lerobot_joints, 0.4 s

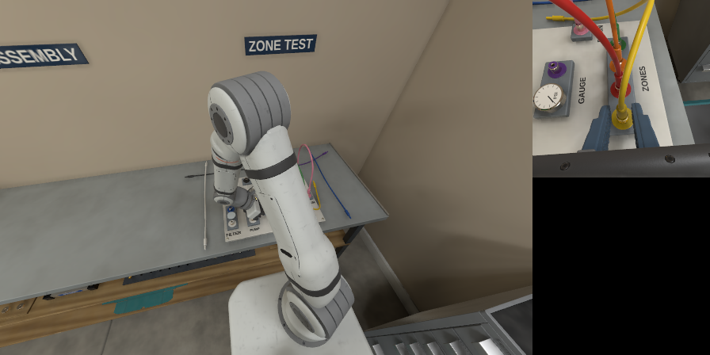R joints -28 27 132 -47 58 157, 392 22 62, -2 -71 -71, -100 1 2, 24. Torso joints 462. Base. Head -13 46. Camera 2 132 675, 68 -16 -72, -22 -97 0
{"j1.pos": -28.2, "j2.pos": 26.7, "j3.pos": 132.4, "j4.pos": -46.7, "j5.pos": 57.6, "j6.pos": 157.1, "grip.pos": 22, "t1.pos": 462.0, "forward.pos": 0.0, "left.pos": 0.0, "turn_left.pos": 0.0, "pan.pos": -12.9, "tilt.pos": 45.9}

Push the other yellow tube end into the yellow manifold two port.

{"j1.pos": -30.3, "j2.pos": 25.4, "j3.pos": 131.0, "j4.pos": -44.0, "j5.pos": 60.1, "j6.pos": 155.6, "grip.pos": 25, "t1.pos": 462.1, "forward.pos": -0.1, "left.pos": 0.0, "turn_left.pos": 0.0, "pan.pos": -12.9, "tilt.pos": 46.0}
